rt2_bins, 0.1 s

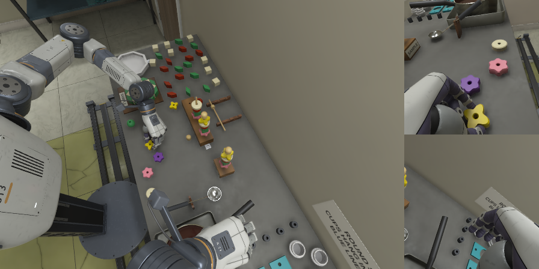R 574 -199 278, 0 0 -100, 98 20 0, 70, tips 15 5 124, 21 89 126, 4 90 126, -12 90 121, -28 92 108. L 375 179 16, -34 -24 -91, -58 82 0, 13, tips 15 -27 125, 15 -67 126, 6 -43 74, -10 -40 65, -21 -39 59. Camera 536 -194 773, 7 44 -89, 98 -18 -1

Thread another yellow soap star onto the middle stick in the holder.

0 128 128 128 128 128 128 69 128 128 128 128 128 128 128 128 128 128 128 128 128 128 128 130 129 137 128 128 130 255 128 128 128 128 128 128 128 128 128 128 128 128 128 128 128
